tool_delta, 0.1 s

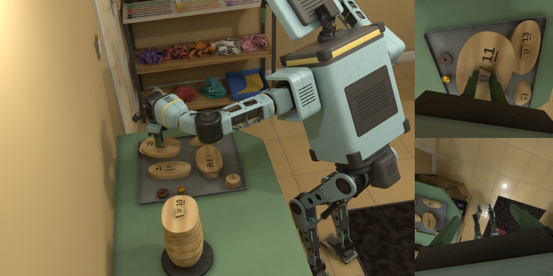R 235 933 2088, 0 100 0, 79 0 61, 110. L -295 1235 1580, -1 100 0, 22 0 98, 25. Base. Camera 1395, -5 61 79, 100 8 0

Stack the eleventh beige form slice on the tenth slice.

R500500500 L477454478500500518475
